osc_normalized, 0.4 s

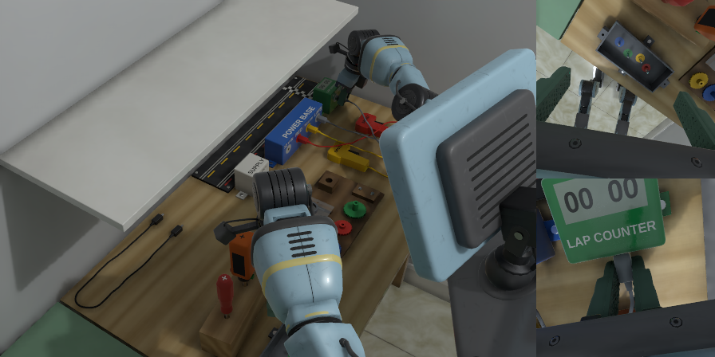R 385 -852 46, 18 -8 -98, -43 -90 0, 15. L 496 -9 279, 0 0 -100, 0 -100 0, 110. Base. Camera 446 574 1083, 8 -71 -70, -99 -12 0

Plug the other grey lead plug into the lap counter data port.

[-0.028, -0.020, -0.017, -0.032, -0.010, -0.022, 0.86, 0.000, 0.000, 0.000, 0.000, 0.000, 0.000, -1.00, 0.004, -0.004, 0.004]
